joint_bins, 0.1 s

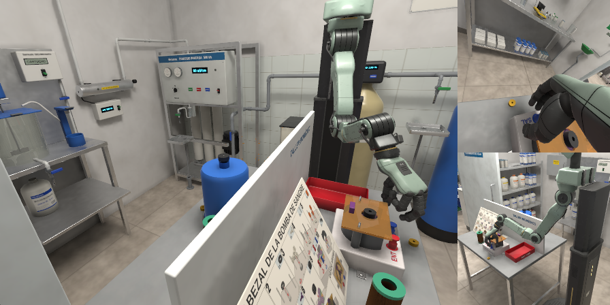R joints -17 24 89 16 -86 -27, 637 251 125, -8 -5 -100, 68 73 -9, 42, tips 19 24 148, 30 85 150, 8 85 150, -13 49 79. Torso joints 705. Base. Camera 1381 85 576, -80 -46 -38, -47 88 -5

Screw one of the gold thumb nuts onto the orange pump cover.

120 124 125 116 143 146 0 129 131 127 128 126 128 128 126 128 128 128 128 128 128 128 128
